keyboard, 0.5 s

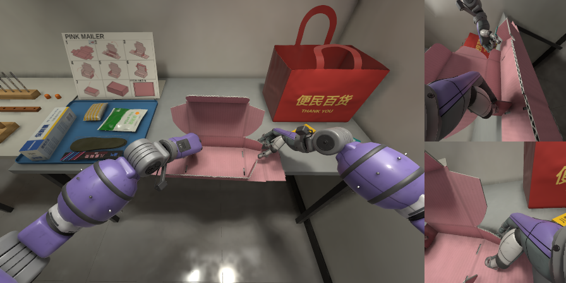R 172 466 374, -67 74 -7, 6 15 99, 29, tips 15 16 125, 15 78 125, 6 44 74, -10 40 66. L -76 464 373, -9 79 60, -92 16 -35, 0, tips 10 -41 123, 17 -51 126, 7 -45 62, -11 -43 56. Base. Head 0 49. Camera 1265, 0 75 66, 100 0 0

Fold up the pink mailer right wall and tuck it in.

R> a37 f5 s36 i7 l1 x1
